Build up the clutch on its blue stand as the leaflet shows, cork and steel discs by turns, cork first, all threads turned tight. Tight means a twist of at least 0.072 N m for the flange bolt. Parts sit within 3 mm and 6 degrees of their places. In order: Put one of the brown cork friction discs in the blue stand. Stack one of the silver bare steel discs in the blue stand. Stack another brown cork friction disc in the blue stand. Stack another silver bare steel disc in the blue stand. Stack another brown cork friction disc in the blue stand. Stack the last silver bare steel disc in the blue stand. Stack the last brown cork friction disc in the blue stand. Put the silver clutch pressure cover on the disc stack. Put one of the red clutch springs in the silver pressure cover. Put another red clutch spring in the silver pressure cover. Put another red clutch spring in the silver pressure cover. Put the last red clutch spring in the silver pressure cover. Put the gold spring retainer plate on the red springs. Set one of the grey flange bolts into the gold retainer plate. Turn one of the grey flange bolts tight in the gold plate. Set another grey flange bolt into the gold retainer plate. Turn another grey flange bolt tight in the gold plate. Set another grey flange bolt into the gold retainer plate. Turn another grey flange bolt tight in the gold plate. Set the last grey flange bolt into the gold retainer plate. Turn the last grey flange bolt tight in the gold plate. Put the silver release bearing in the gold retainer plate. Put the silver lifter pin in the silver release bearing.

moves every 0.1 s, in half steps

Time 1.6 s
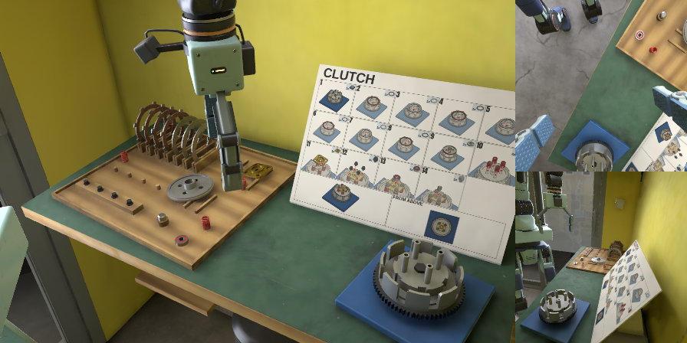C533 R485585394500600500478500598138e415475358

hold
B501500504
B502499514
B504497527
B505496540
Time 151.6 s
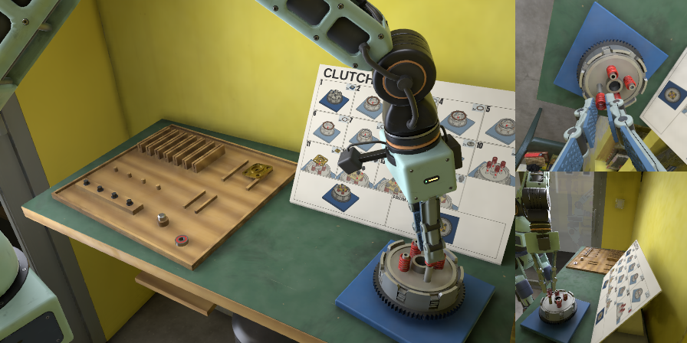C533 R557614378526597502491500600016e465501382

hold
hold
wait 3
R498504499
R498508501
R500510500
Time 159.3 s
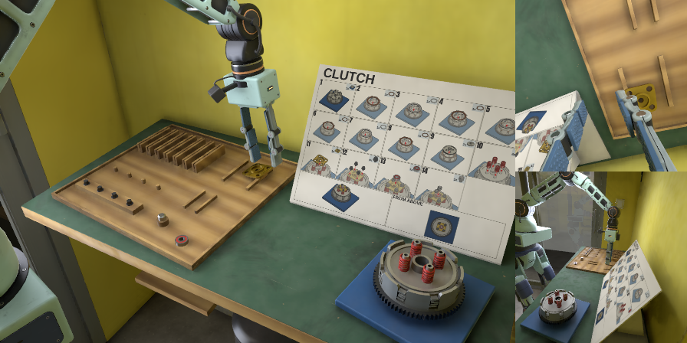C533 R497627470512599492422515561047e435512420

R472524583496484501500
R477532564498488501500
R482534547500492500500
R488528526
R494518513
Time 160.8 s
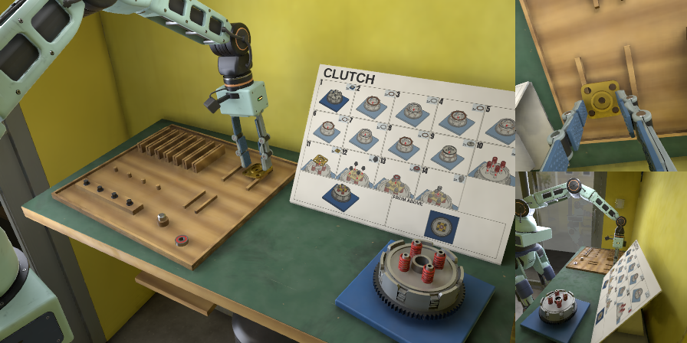C533 R492640484513599491417516554047e436529429

R500512500
R500508500
hold
hold
R500500500498500499479
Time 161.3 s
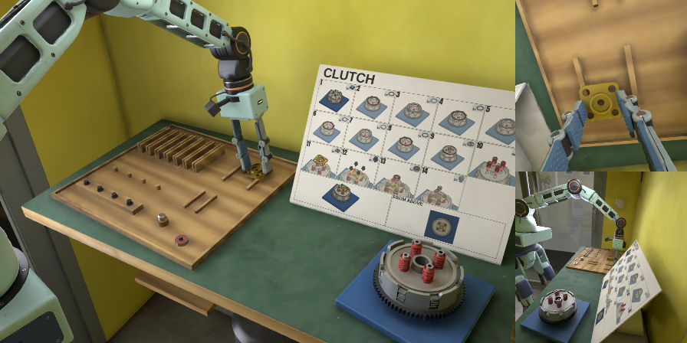C533 R492642484513599491417516554047e436530430

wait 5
R500500500500500500494
hold
hold
hold
hold
R500490500
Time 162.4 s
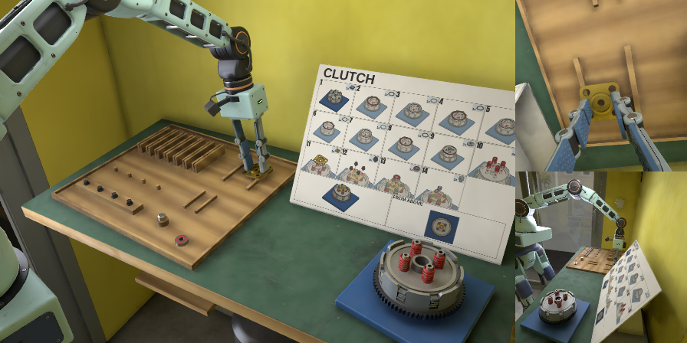C533 R492642484513599490417517554032e436530430

R501478498
R501460498
R504444495e491468489
R510440480501500502500e493458481
R519442462e502450473
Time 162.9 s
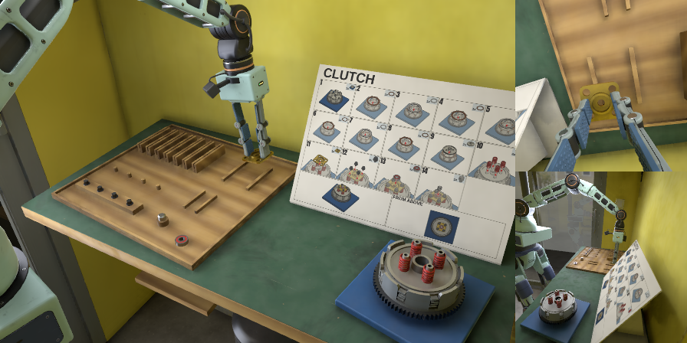C533 R494629481513599491417515554032e434523427

R532454441501500502500
R539464424
R542474414501500504500
R545474409501502504500
R547476412501502504500
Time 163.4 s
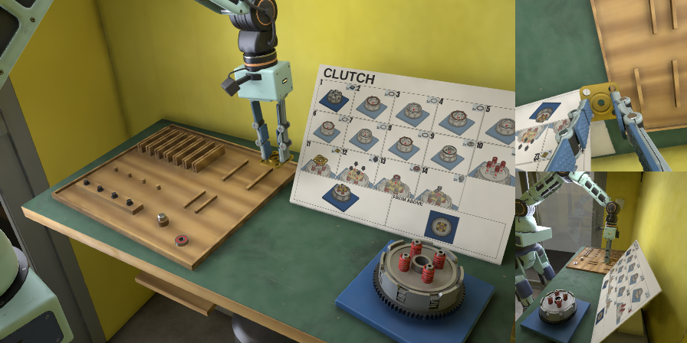C533 R505620459510599493417512555032e439509416

R548476408501500502500
R545476409501500502500
R548474408501502504500
R547476412501502504500
R549480412501502502500
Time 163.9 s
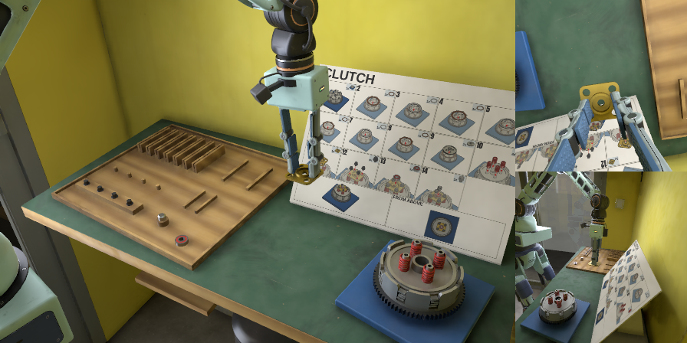C533 R518614434506600495417508556032e447500402

R552482413501500502500
R558488415501500504500e535500466
R565492419503502503500e541508468
R569496420503502503500e547514468
R569496422
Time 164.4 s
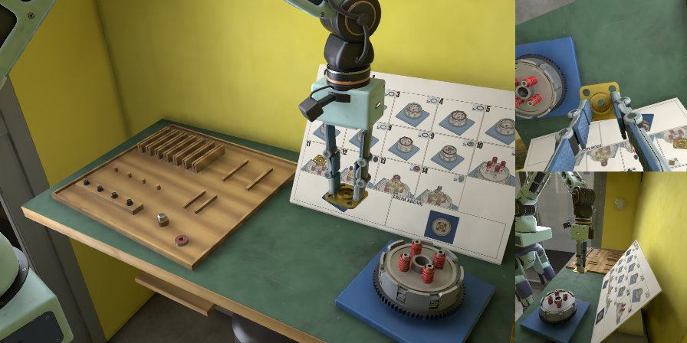C533 R535611412503600498417504556032e457500392

R570498423501500502500
R570498423503500503500
R569500420503502503500
R562504429
R553512440502500501500
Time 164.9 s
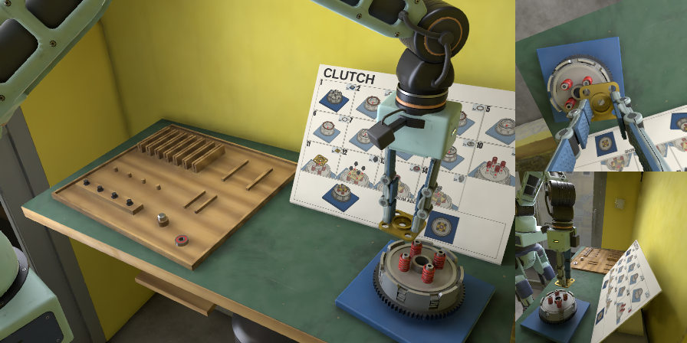C533 R553612392500600500418500557032e472508382

R541520454
R526524468
R516522482
R507514492
R501508498
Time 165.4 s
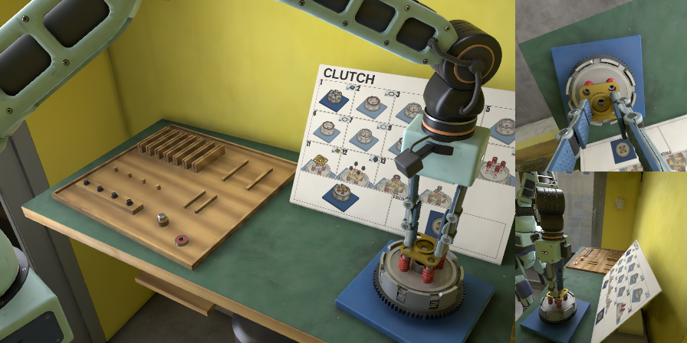C533 R559617385500600500418500557032e478514378

R500502500
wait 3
R500500500
R500502500
R500506500
R500508500
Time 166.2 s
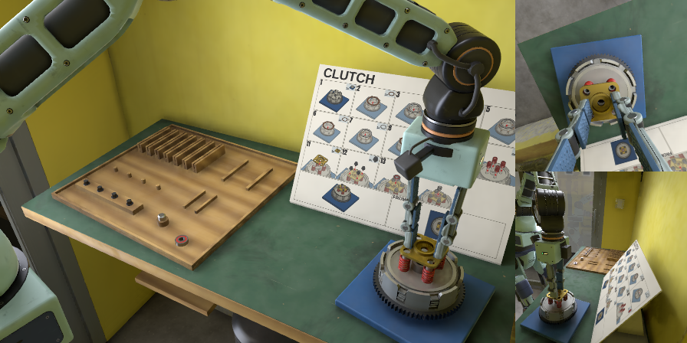C533 R559618385500600500418500557032e478514378

R500506500
R500506500
R500508500
R500508500
hold
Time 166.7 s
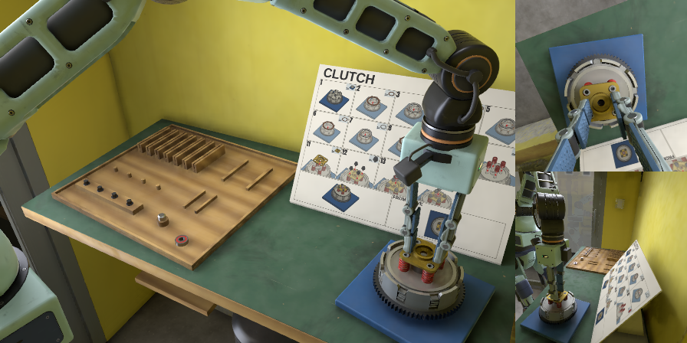C533 R559620385500600500418500557032e479515378

hold
R500502500499500502510
R500502500499500502508
hold
hold
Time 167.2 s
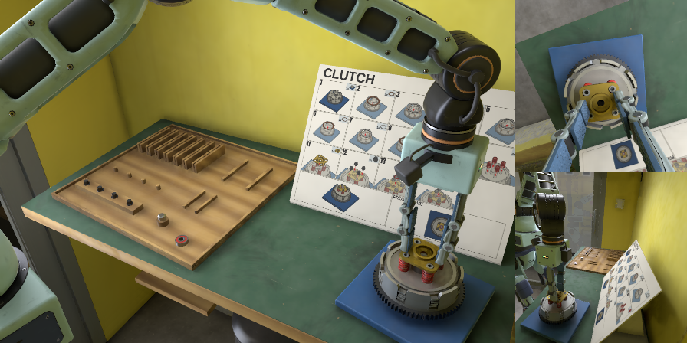C533 R559620385499600500418499557040e479515378

hold
hold
R500492500
R498484501500500500483
R485478508500498500500
R470476516500494500500
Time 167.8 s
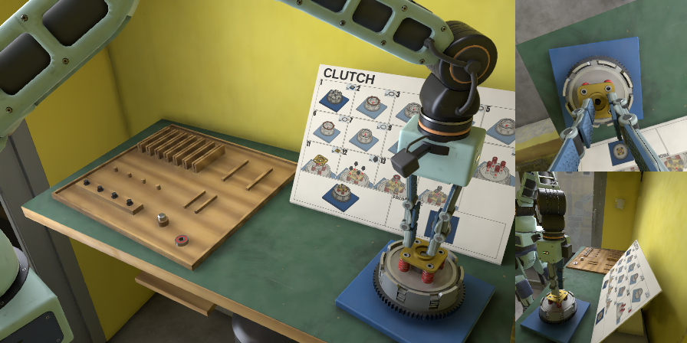C533 R557617386499600500417499556023e477513379

R450480529500490500500
R431488538500488500500
R413496548500486500500e441450523
R406504552500484500500e441454523
R403508553499482502500e442458519
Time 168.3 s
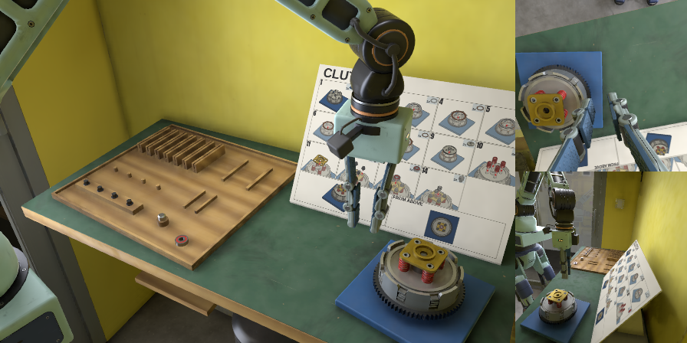C533 R535615398500600500410500544023e463500383

R403508555499480502500e446462515
R405506554499482502500e449468512
R403508555501482502500e447470510
R403508553501482502500
R403508553499482502500
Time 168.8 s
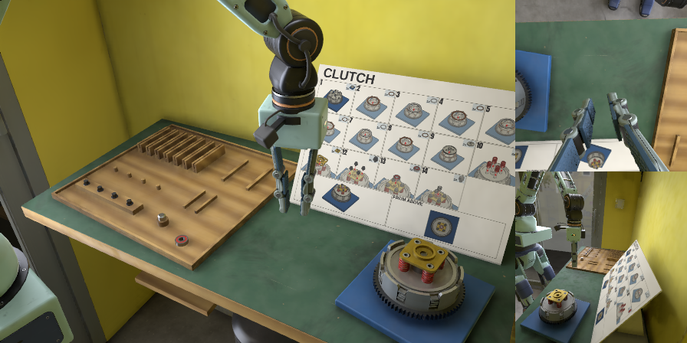C533 R508617413500600501404500528023e448491386

R403506553499482502500
R403506553500482500500
R403508553500484500500
R401508554499482502500
R403508555499482502500
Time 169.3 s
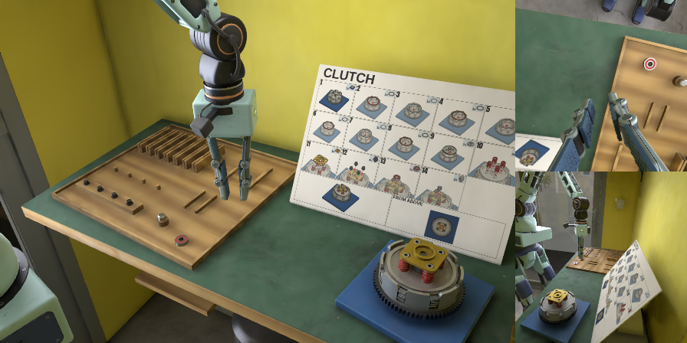C533 R481619427500600500401500511023e436486388

R403508555501482502500
R403508553501482502500
R403508553500482500500
R401508554500482500500
R403508555499482502500
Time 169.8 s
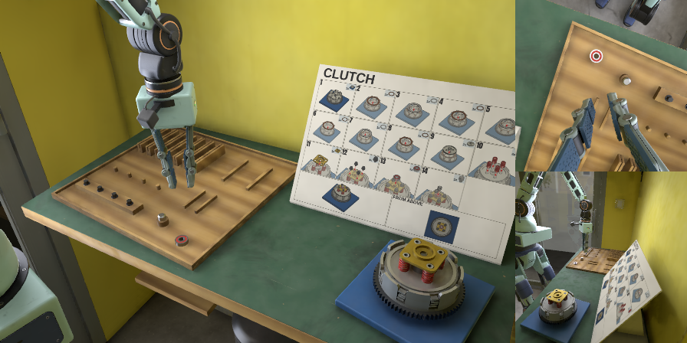C533 R454622442500600500400500494023e425485392

R406508552499482502500
R403508553502482501500e460506524
R401506554502482501500e457508525
R403506553499484502500
R405508554499484502500
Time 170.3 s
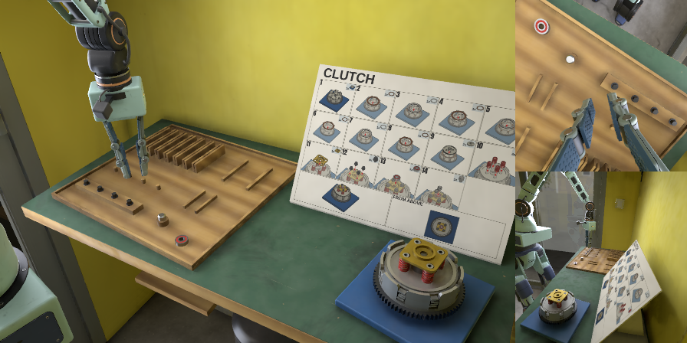C533 R428624456499600499403499478023e415487400

R405508554502482501500
R403508553502482501500
R404508551501482502500
R411514549502484501500
R418522547502486501500
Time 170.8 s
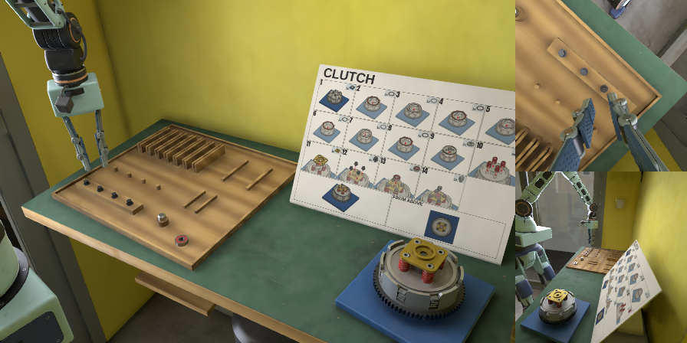C533 R402627470500600500407500462023e405493408

R435528537500490500500
R453532526499494502500
R473526515501496502500
R486520506
R495510503502500501500
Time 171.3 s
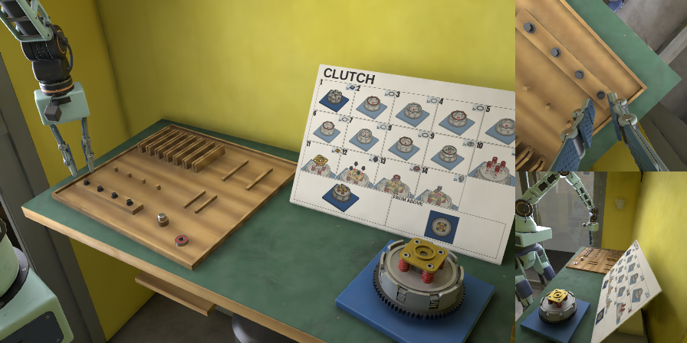C533 R392634475499600499409499458023e400500415

hold
hold
hold
R501506498
R501512498
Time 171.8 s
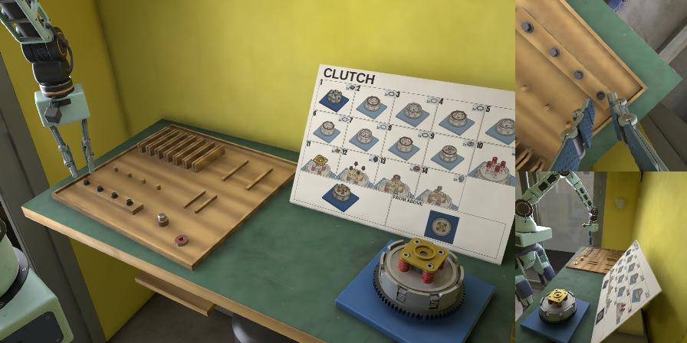C533 R393635475499600500409499458023e400500415

R501518498
R501522498500498500500
R501524498
R502520499
R501514498
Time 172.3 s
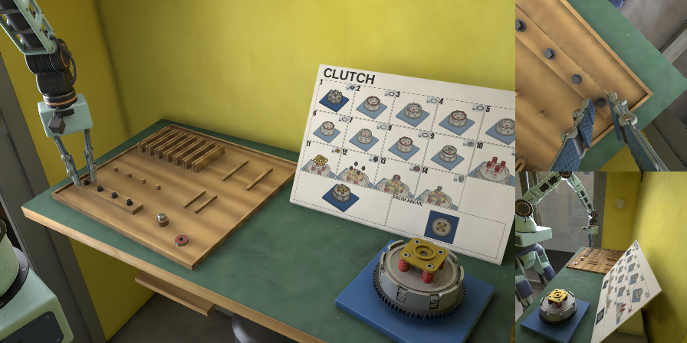C533 R393640475499600500410499457023e400503418

R500508500
hold
hold
R500500500500500500477
hold
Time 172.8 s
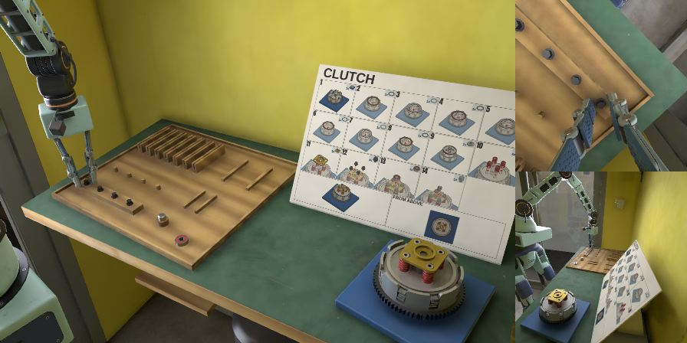C533 R393641475499600500410499457019e400504419

hold
hold
hold
hold
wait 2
R500498500
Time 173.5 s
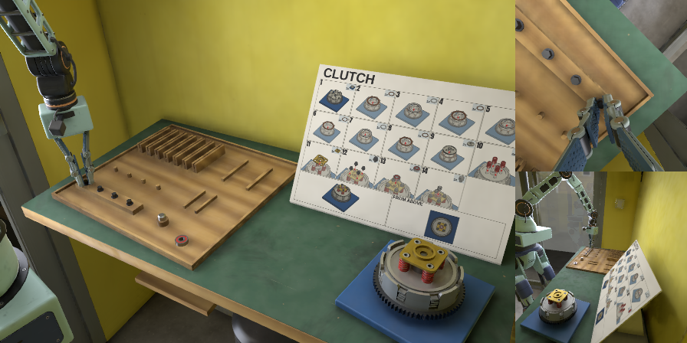C533 R393641475499600500410499457009e400504419

R500496500
R500488500
R500480500
R502466501
R505456497e495476476
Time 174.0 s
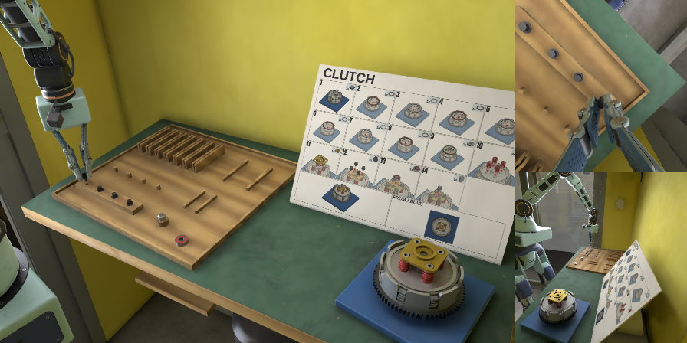C533 R393635475499600500410499457009e400501416

R517448490e501468469
R533448480e516466465
R558458471
R576470462498500499500
R586478454
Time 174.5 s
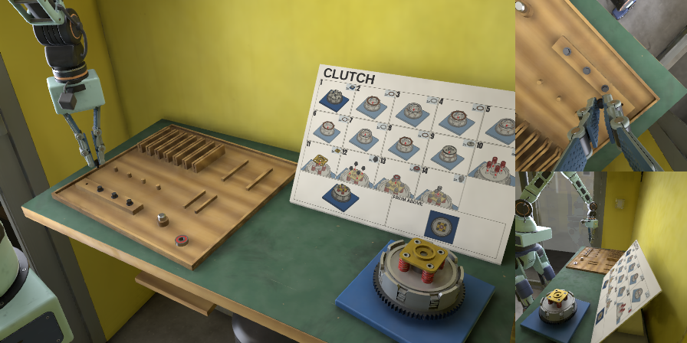C533 R407624468499600500410499457009e405492407

R591484452
R594486450
R596484449
R596484451501498498500
R593484452
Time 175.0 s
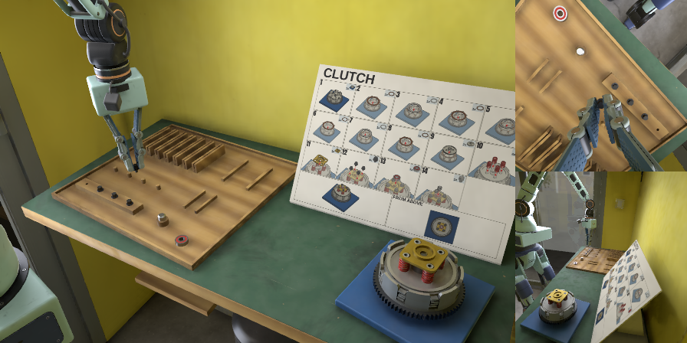C533 R433619454499600501410500456009e417486396

R594484450
R596484449498500499500
R594486450
R593486452498498499500
R594484450
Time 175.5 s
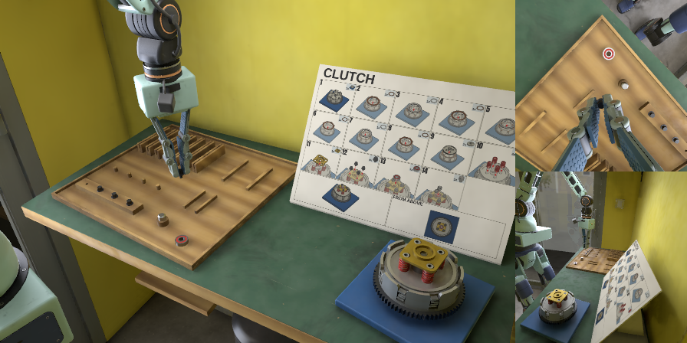C533 R459615440499600500410499456009e426483388

R594484450
R593484452
R593486452
R596488451e529506492
R594490450
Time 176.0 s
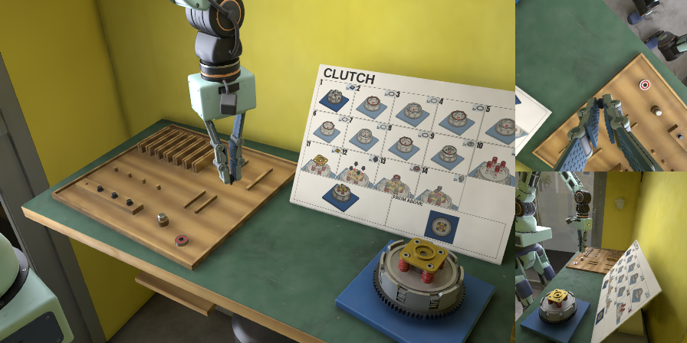C533 R485611427499600500410499455009e435483383

R596494451
R596496449501498498500
R596498449
R594498450
R596498451
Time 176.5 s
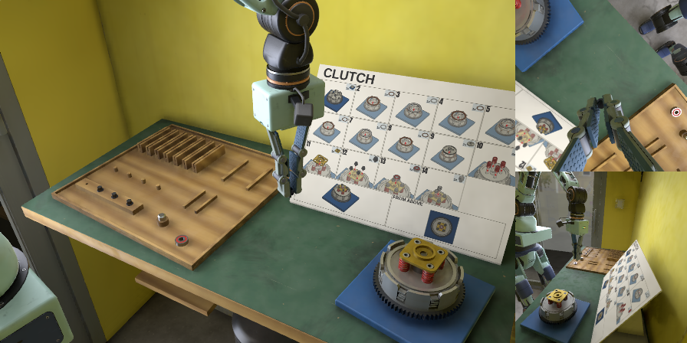C533 R512610413499600500411499455009e447488381

R596498451
R596498449
R596500449
R596500451498498499500
R596498451
